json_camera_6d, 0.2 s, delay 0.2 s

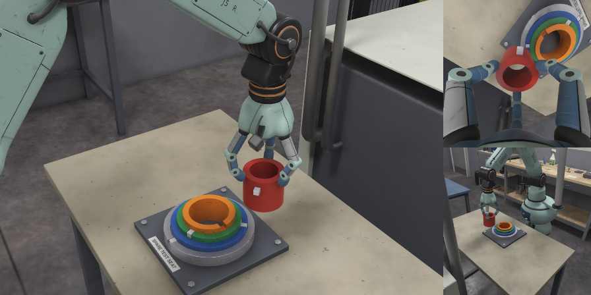R 76 39 891, 1 83 56, -72 -38 58, 68, tips 0 -41 146, 36 21 146, -37 21 146. Camera 1539, 0 -83 -55
{"arm": {"position": [0.076, 0.039, 0.891], "rotation": [-0.699, 0.410, -0.587, -0.715, -0.383, 0.584], "gripper": 0.068, "thumb": [0.000, -0.041, 0.146], "index": [0.036, 0.021, 0.146], "middle": [-0.037, 0.021, 0.146]}}

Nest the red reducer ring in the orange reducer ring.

{"arm": {"position": [0.009, 0.041, 0.888], "rotation": [-0.112, 0.556, -0.824, -0.994, -0.056, 0.097], "gripper": 0.053, "thumb": [0.000, -0.009, 0.134], "index": [-0.003, -0.002, 0.127], "middle": [0.003, -0.003, 0.126]}}
